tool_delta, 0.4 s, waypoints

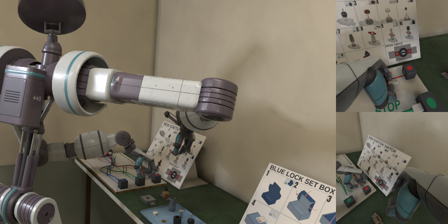R 79 475 1569, -30 95 10, 54 8 84, 9, tips 24 37 133, 26 79 135, 9 54 93. L -74 669 1752, 15 90 -41, -83 -11 -54, 2, tips 24 -42 133, 27 -74 135, 9 -54 92. Base. Camera 1481, 1 17 99, 100 -6 0

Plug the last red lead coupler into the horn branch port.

R500500500t500500500i500499500m500500500 L499500501500500500498t501492497i501506498m500501493 B500500500
